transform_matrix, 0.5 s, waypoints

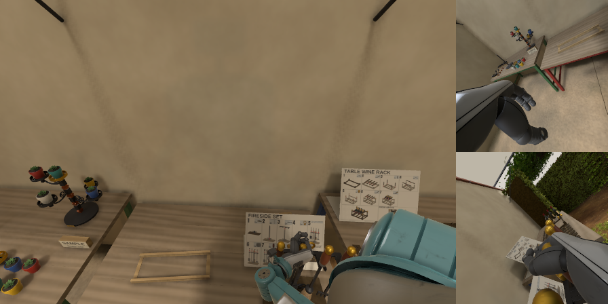R 233 -547 1061, 58 -81 -1, -81 -58 -1, 0, tips 35 65 102, 20 39 64, 6 40 64. L 95 420 983, 0 0 -100, -100 0 0, 49, tips 15 -15 124, 21 -79 126, 4 -79 125. Base. Head -41 33. Camera 79 -58 1705, 64 -55 -54, -65 -76 0
right matrix: 0.001 -0.814 0.581 0.233 -0.010 -0.581 -0.814 -0.547 1.000 -0.005 -0.009 1.061; gripper: 0.000; thumb: 0.035 0.065 0.102; index: 0.020 0.039 0.064; middle: 0.006 0.040 0.064
left matrix: 0.003 -1.000 0.002 0.095 -1.000 -0.003 -0.004 0.420 0.004 -0.002 -1.000 0.983; gripper: 0.049; thumb: 0.015 -0.015 0.124; index: 0.021 -0.079 0.126; middle: 0.004 -0.079 0.125
base: 0.000 0.000 0.000
head: -0.707 0.568

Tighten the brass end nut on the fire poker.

right matrix: 0.000 -0.691 0.723 0.241 0.000 -0.723 -0.691 -0.539 1.000 0.000 0.000 1.061; thumb: 0.035 0.066 0.102; index: 0.022 0.048 0.061; middle: 0.005 0.042 0.063
left matrix: 0.003 -1.000 0.001 0.095 -1.000 -0.003 -0.004 0.420 0.004 -0.001 -1.000 0.983; thumb: 0.015 -0.014 0.124
head: -0.706 0.568
